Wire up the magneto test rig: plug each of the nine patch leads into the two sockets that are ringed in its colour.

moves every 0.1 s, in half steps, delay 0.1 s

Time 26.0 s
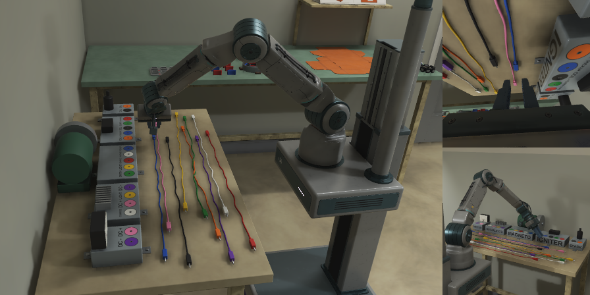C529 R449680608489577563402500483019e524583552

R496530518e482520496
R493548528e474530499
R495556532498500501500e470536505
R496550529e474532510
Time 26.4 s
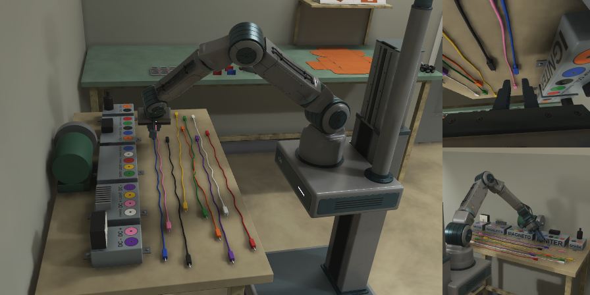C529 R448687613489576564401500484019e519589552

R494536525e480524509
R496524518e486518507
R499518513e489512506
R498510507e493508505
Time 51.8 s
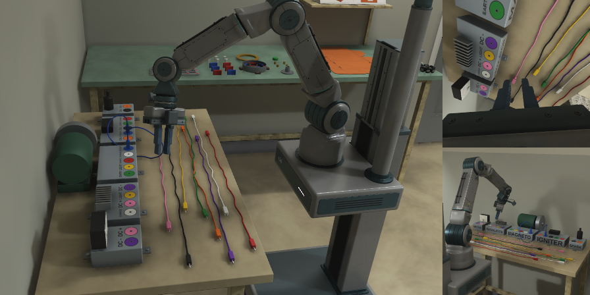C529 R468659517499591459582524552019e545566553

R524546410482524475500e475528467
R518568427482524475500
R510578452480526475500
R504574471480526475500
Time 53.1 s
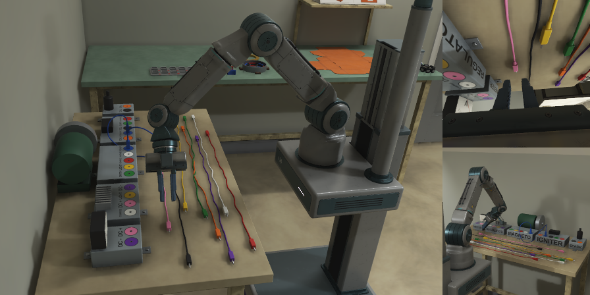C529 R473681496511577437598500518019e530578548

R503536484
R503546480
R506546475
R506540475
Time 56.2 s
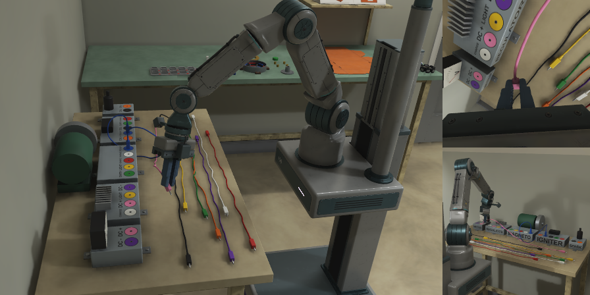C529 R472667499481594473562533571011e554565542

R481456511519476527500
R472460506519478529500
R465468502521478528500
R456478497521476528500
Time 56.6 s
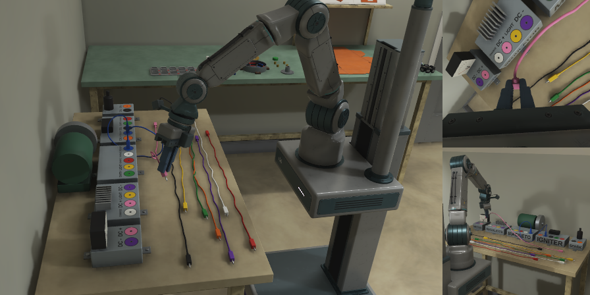C529 R467659501466592481542533584011e559563541

R452488492519476527500
R450502491519476527500
R452510490519476529500
R458522490519476529500
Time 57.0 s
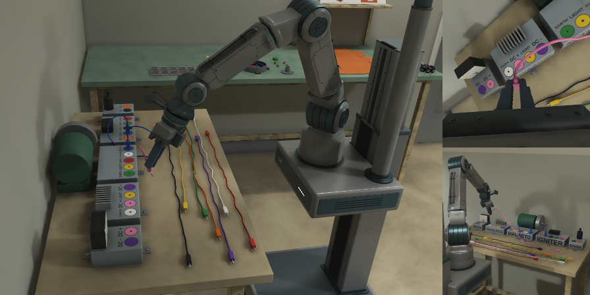C529 R458657499452586486521527594011e558565536

R463532492519476529500
R470540494519476527500
R476544494519476527500
R483546495519476529500
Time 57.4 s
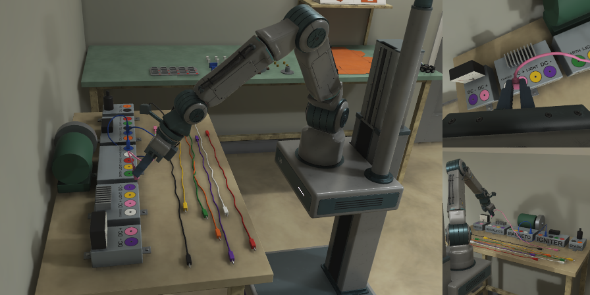C529 R450664498437577488500515599011e556571529

R489546498517478528500
R491540499515482524500
R494532502511486517500
R497522499506492511500
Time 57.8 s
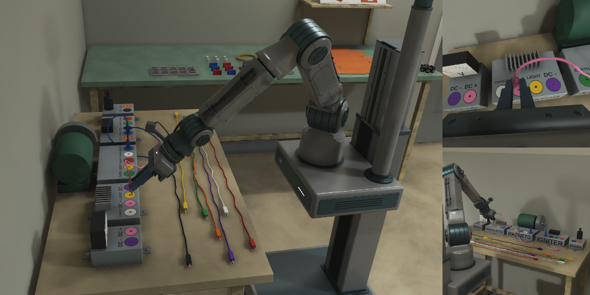C529 R448673497426566486483502599011e557578518

R498514501
R498506501
hold
hold
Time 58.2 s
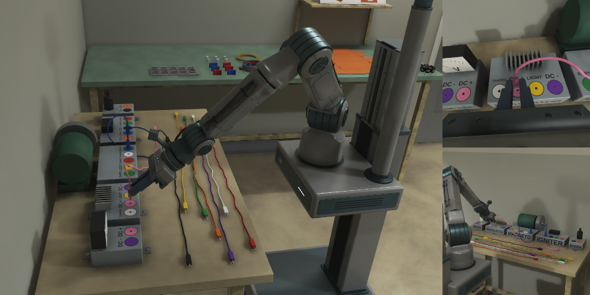C529 R447675497424564485481500598011e557580516

hold
R500502500
R498506501
R496510501502500499500
R498512501
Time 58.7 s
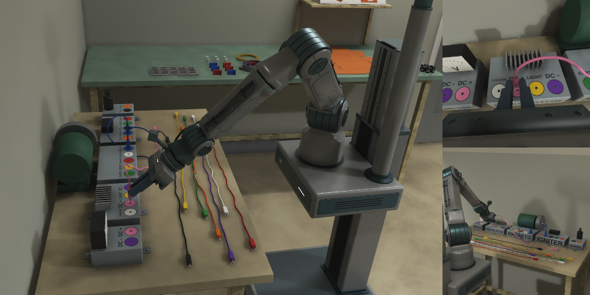C529 R447676497425564486481500598011e556580516

R500512500
R500512500
R500512500
R500514500
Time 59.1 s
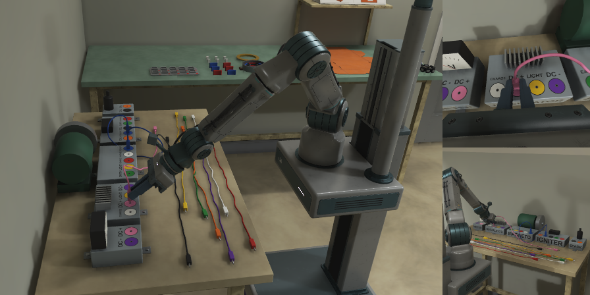C529 R447679497425564486481499598011e556582515

R500516500
R500516500
R500516500
R500522500
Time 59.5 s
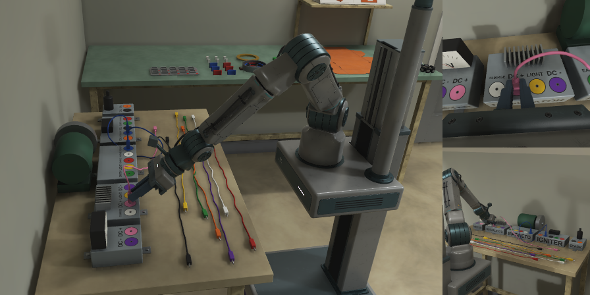C529 R447680497424563486481500598011e555583514

R500524500
R500526500
R500526500
R500530500500500496500
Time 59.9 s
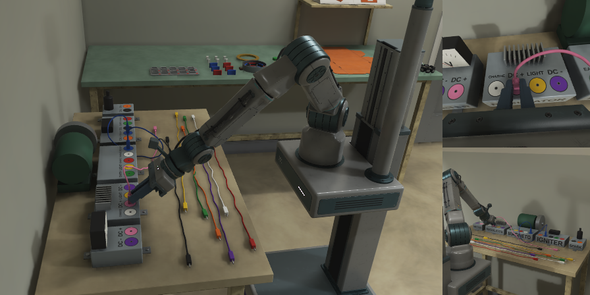C529 R447681497423563485481500598011e555584513

R500536500
R497504499501500497500
R498504501502500495500
hold
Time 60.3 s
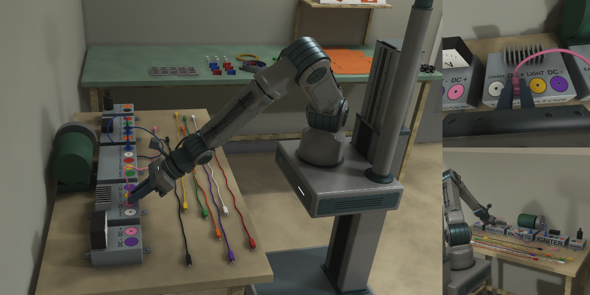C529 R447681497424563485481500598011e555584513

hold
hold
hold
R501500502501500497500
R501496502
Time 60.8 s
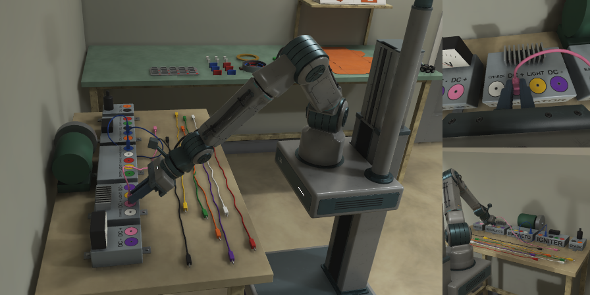C529 R447681497424563485481500598011e555583514

R501494502501500497500
hold
hold
R501498502
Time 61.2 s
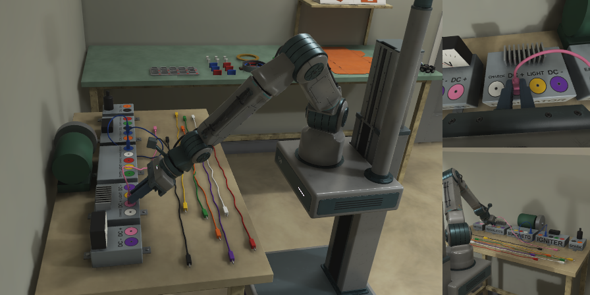C529 R447681497425564485481500598011e554583515

hold
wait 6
R500500500500500500510
R500500500500500500508
hold
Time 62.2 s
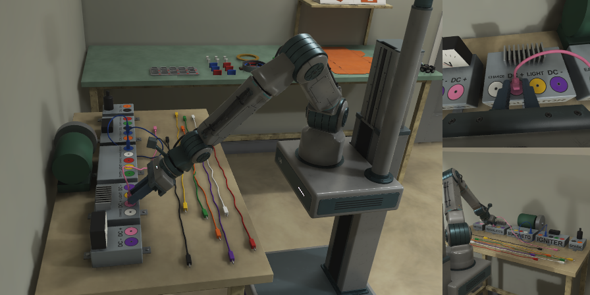C529 R447681497425564485481500598021e554583515

R509492501505496496500
R521480505511492494500
R540458511517486489500
R560436512523480483500
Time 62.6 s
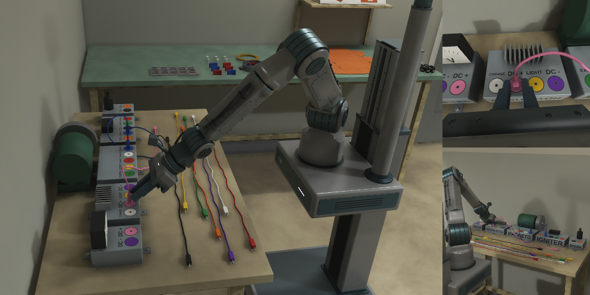C529 R451677498428568486475494597019e557577519

R563416521527478480500
R556408535527478481500
R534426562529476481500
R513454593528476479500
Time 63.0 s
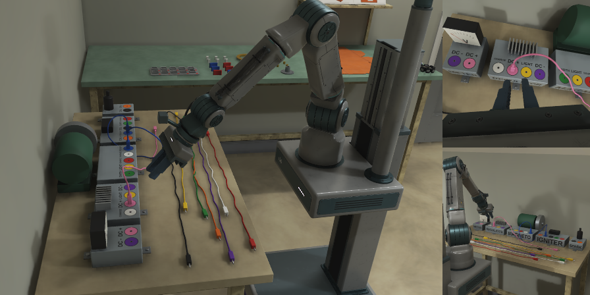C529 R462660505440579489458480589019e563562539

R494480617528476479500
R490496623527476480500
R487502622527476481500
R486504623529476481500
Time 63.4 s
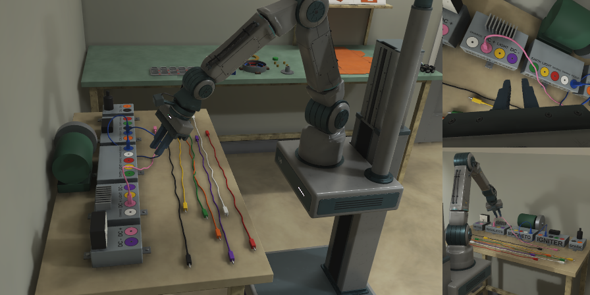C529 R460658529453588497441471575019e558558556

R485504621529476481500
R487502620529476481500
R487502622527476481500
R485502621527476481500
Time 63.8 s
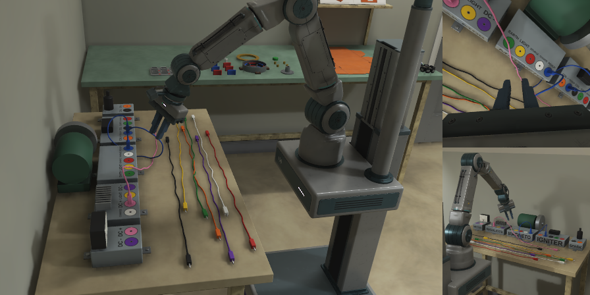C529 R457658554465593508425467557019e553559564

R485504621529478481500
R485502621529478481500
R487502622529476481500
R487502622529476481500
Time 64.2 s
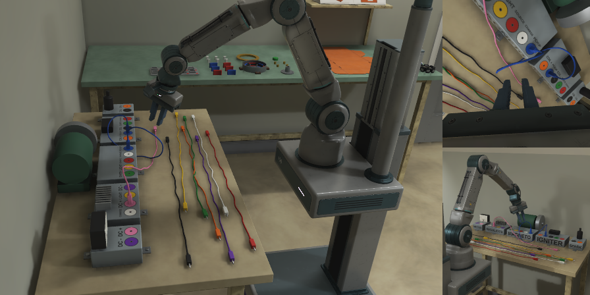C529 R454659579475594522412468536019e546562569

R485502623529476481500
R485502621527476481500
R487508620527478481500
R486518618530478483500
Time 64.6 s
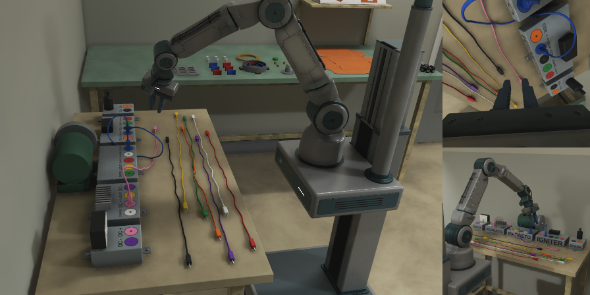C529 R451660604483591537404476515019e539566574

R487542603530476483500e451536505
R488568583527476481500
R492580558527476481500
R493578534529476481500
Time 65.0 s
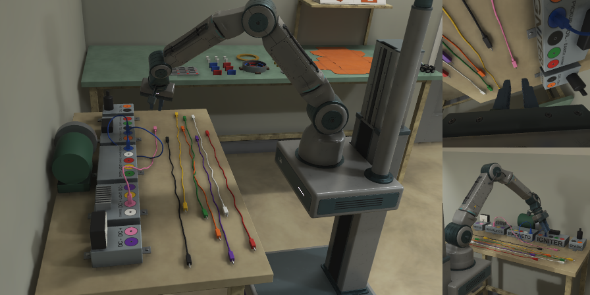C529 R449672623487584552401489495019e528574575

R497560516526478484500
R498540507521482488500
R500520504512490493500
R500508500506496498500
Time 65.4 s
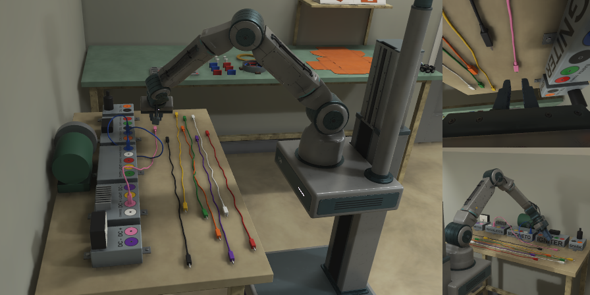C529 R448681625488577563402500481019e522581569

hold
R500498500500500500500
hold
R500500500
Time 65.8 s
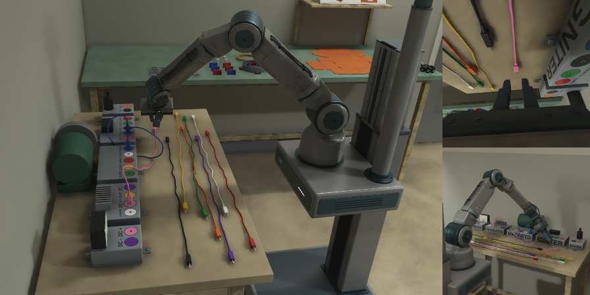C529 R448681625488577563402500481019e522581569

R500508504
R495520515500502500500
R492536524500504500500
R493548528500506500500
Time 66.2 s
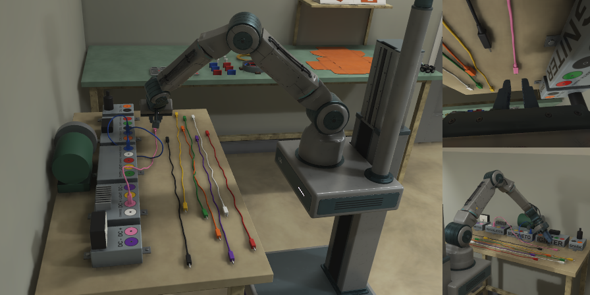C529 R448685628489577563402500482019e519584570

R495548527
R497540527
R498528522
R497518516
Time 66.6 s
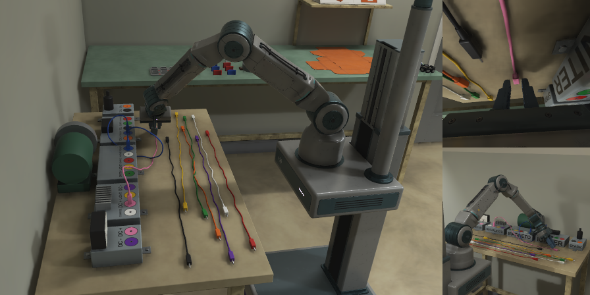C529 R447693633490577563401500484019e515590572

R496514508
R498508505
R501506502
R503504501
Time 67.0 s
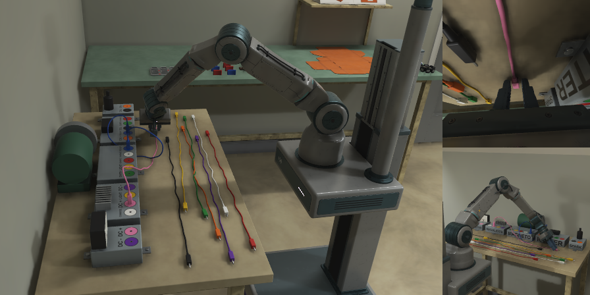C529 R446696635489577563401500484019e513592573

R502504499
R500502500
R500502500500500500481
hold
hold
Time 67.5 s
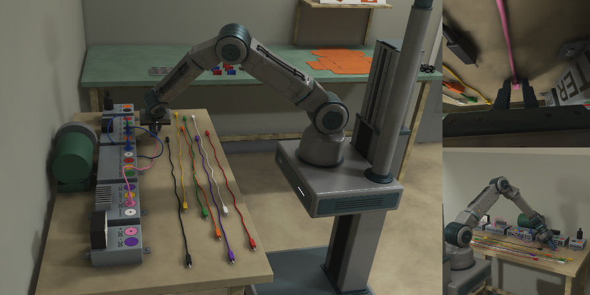C529 R446696635489576564401500484011e513592573

hold
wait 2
R500488494494504502500
R503470486489510506500
R506438475483514513500
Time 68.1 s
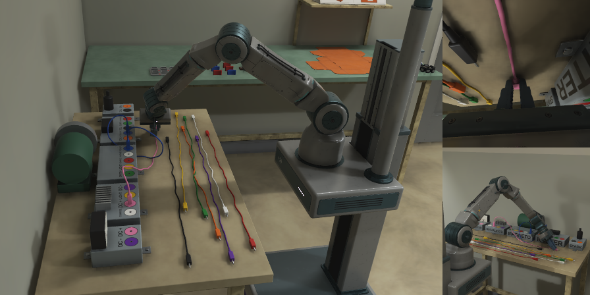C529 R447693633490578561401498487011e515590574

R508414465480518514500
R507396461476520515500
R507394461476520515500
R507394455476520517500
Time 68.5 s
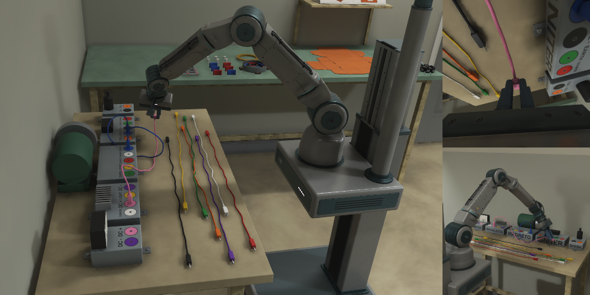C529 R448674626488586550401486501011e527576578

R507402444478520516500
R506422423478518515500
R505448404478518515500
R504474390476520515500
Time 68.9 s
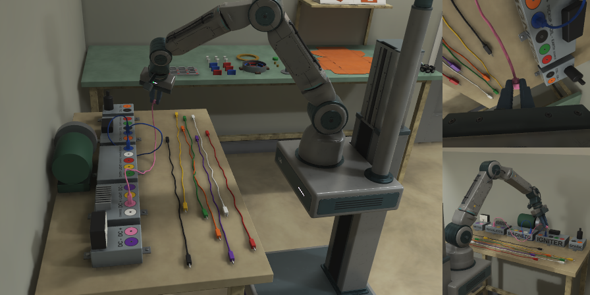C529 R449657611484591537405476518011e538567577

R505490385476520515500
R504498383478518515500
R504500383478518516500
R506500383476520517500
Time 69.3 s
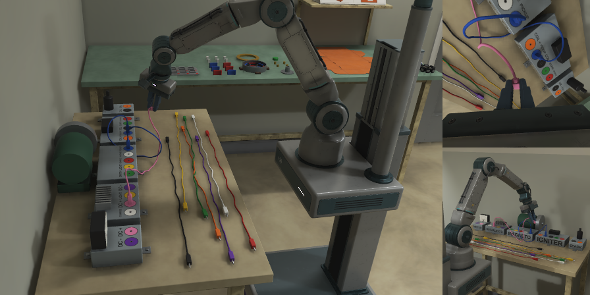C529 R450656587478594525411470535011e543563571

R507502385476520515500
R504500383478518515500
R504500383478518515500
R504500383476520517500
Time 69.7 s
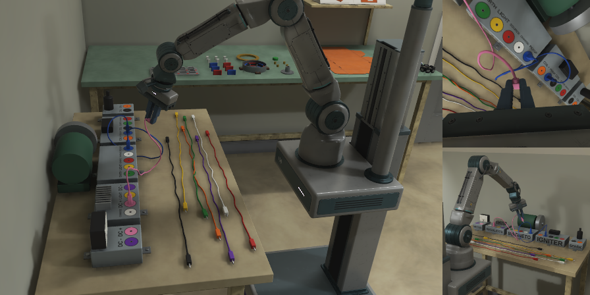C529 R452656562470594513421467552011e548561566

R505500385476520517500
R505500385476518517500
R504500383476518515500
R506500383478518515500
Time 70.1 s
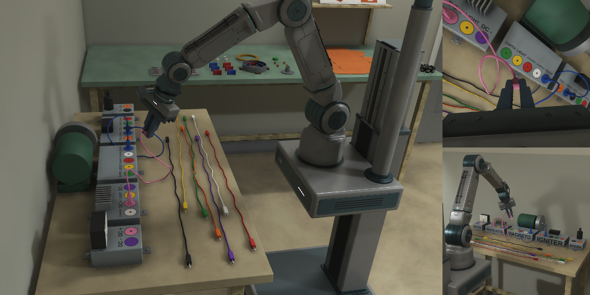C529 R453656538460592502433469568011e551561559

R504500383478518515500
R504500383476520517500
R505500385476520517500
R506500383476518517500e521514430
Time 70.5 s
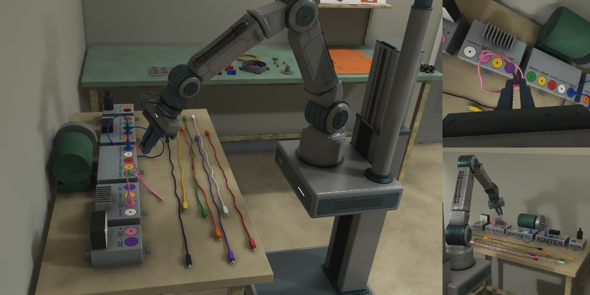C529 R454656514450586494447474581011e553562549

R504500383478518517500e524518425
R504498383478520517500
R505500385476520517500
R505506385476520517500
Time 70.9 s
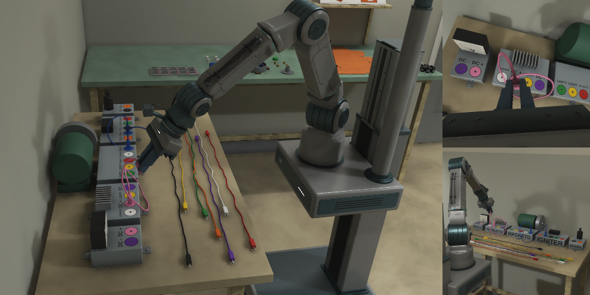C529 R455656490439578489461483591011e558567533

R503516388476518517500
R497542405478518516500
R493566428478518516500
R489574457481516513500
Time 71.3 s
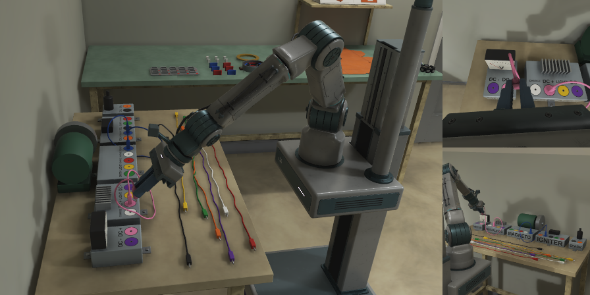C529 R455664470429569486475494597011e565580512

R491568480484512510500
R493550498
R494532502497502503500
R497514503
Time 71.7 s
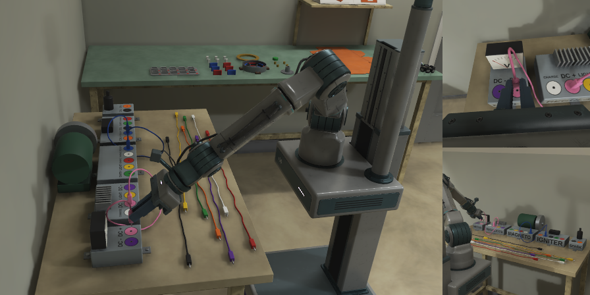C529 R453675468425564485481500598011e566590503

hold
R500500500
hold
hold
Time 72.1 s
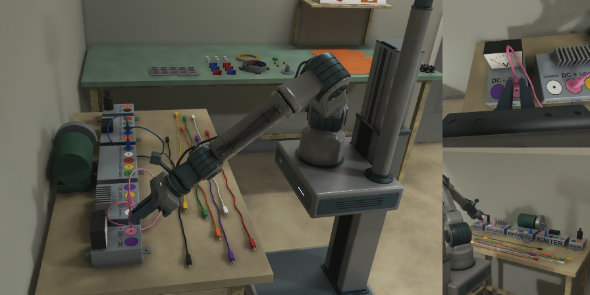C529 R453676468425564485481500598011e566590502

R500504500
R499508498
R499510498499500498500
R499510498
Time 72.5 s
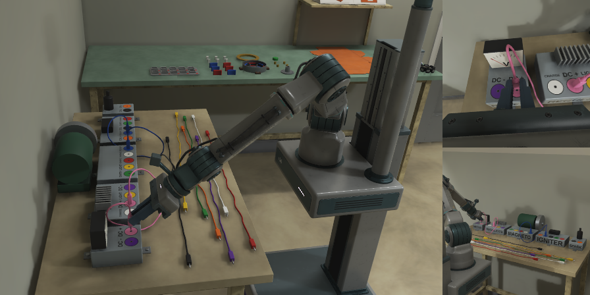C529 R453677467425565485481500598011e566591502

R500510500
R500512500
R500512500
R500514500
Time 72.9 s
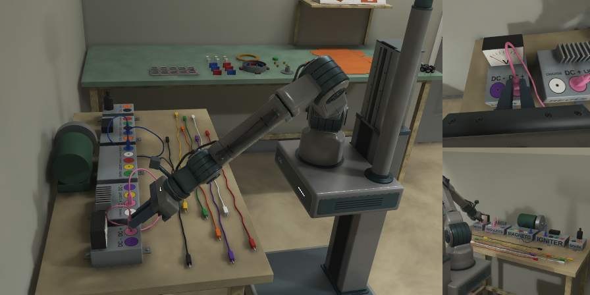C529 R453679467425565485481500598011e565592501

R500516500
R500516500
R500520500
R500522500
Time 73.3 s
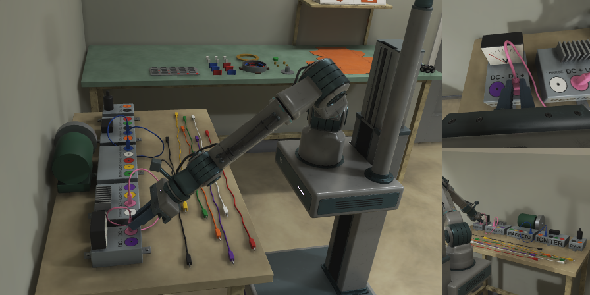C529 R453680467425564485481500598011e566594500

R500524500
R500524500
R500530500
R500534500
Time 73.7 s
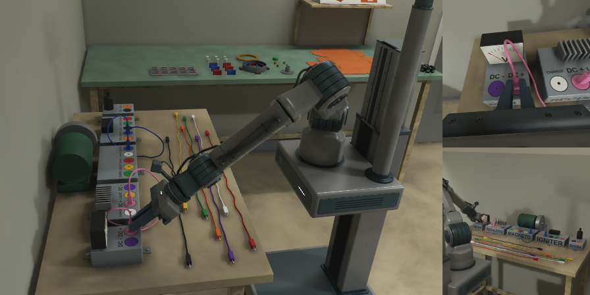C529 R453681468424563485481501598011e566595499

R500540500
R499504498501500497500
R499504498502500495500
hold
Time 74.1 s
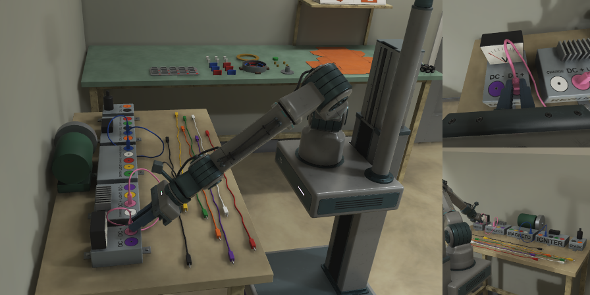C529 R453681467424563485481500598011e567595499

hold
hold
hold
R502498499501500497500
R502496499
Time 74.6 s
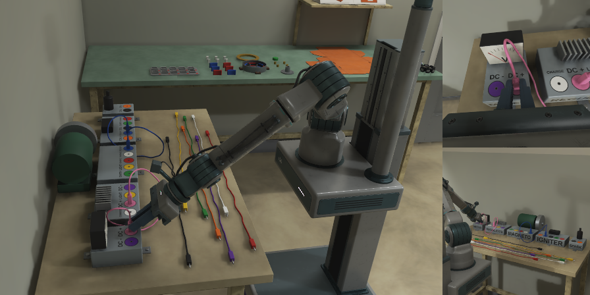C529 R453681467424564485481500598011e566594500

R502494499
hold
hold
R500498500
hold
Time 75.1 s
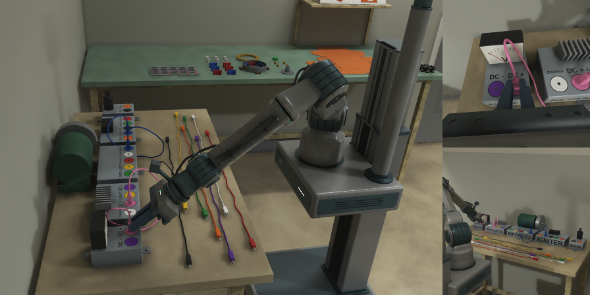C529 R453681467425565486481500598011e565594500

hold
hold
R500500500
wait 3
R500500500500500500510
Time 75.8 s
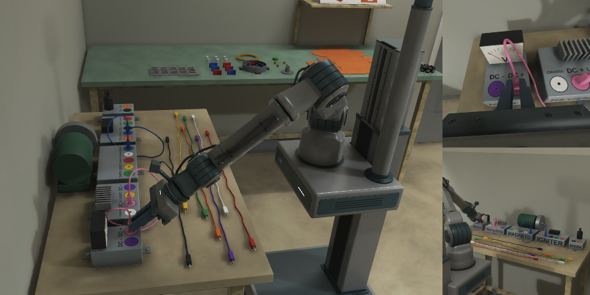C529 R453681467425565485481500598011e565594500

R500500500500500500508
hold
hold
R503498501499502498500
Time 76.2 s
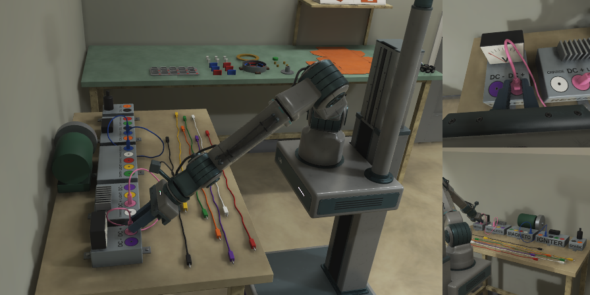C529 R453681467425564485481500598019e565594500

R507492502495506493500
R511486502491510486500
R521480505485514478500
R528474507481518473500
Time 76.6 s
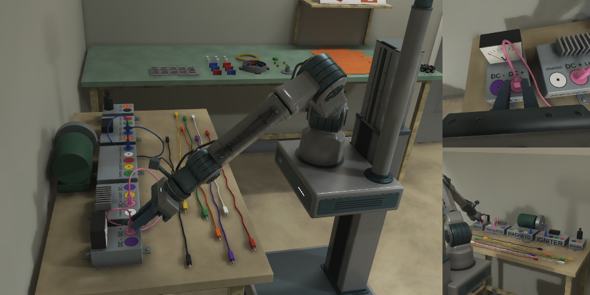C529 R455679468430570486488507599019e563588505

R532468507479522472500
R532466505481522471500
R530464506481520471500
R528464507481520471500
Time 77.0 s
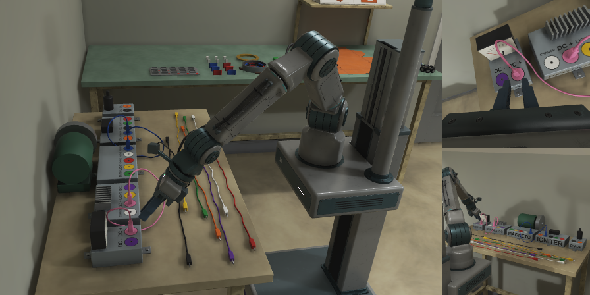C529 R462672469443581485506522597019e559578516

R525462506479520472500
R525460504481520471500
R523460504481520471500
R527464503481522471500
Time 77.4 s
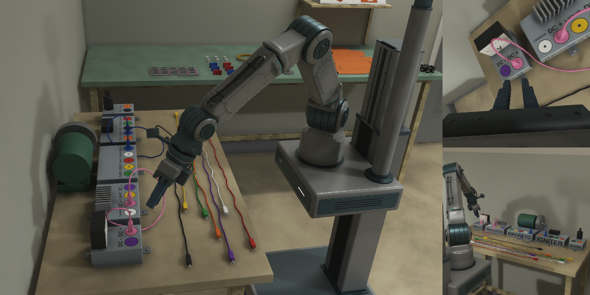C529 R467664470458589480525532591019e557572525

R533470503479522472500
R539476501479520472500
R541484502481520471500
R544494499481520471500
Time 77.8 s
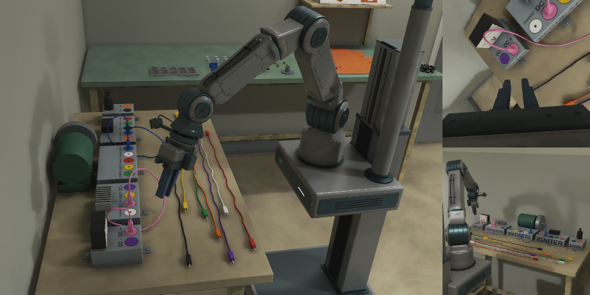C529 R474658470473592472546537581019e556568532

R546506498481520471500
R542514499481522471500
R537524497481520471500
R531532493479520472500
